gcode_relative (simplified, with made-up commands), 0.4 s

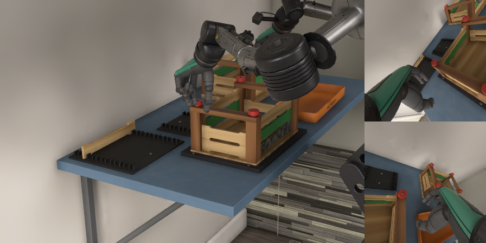R 460 -182 180, 0 0 -100, 84 -54 -1, 47, tips 15 15 124, 24 77 125, 6 78 125, -10 40 66, -21 39 60. L 461 209 181, -1 1 -100, -91 41 1, 47, tips 15 -15 124, 24 -77 125, 6 -78 125, -10 -40 66, -21 -39 60. Base. Camera -285 1435 667, 51 -79 -35, -84 -54 -3

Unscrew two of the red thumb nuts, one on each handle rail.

T1 G91 G1 X18.8 Y18.4 Z0.1 A0.1 B0.3 C-23.0 S45.2
T1 M100 (thumb) -0.5 -6.3 1.0
T1 M100 (index) 0.4 3.1 0.4
T1 M100 (middle) 0.0 3.4 1.0
T1 M100 (ring) 0.0 0.0 1.4
T1 M100 (little) -0.1 0.0 0.9
T2 G91 G1 X12.7 Y-20.4 Z0.5 A0.0 B-0.3 C-24.9 S45.2
T2 M100 (thumb) -0.5 5.8 1.0
T2 M100 (index) 0.4 -3.2 0.4
T2 M100 (middle) 0.0 -2.9 1.0
T2 M100 (little) 0.0 -0.5 -0.2
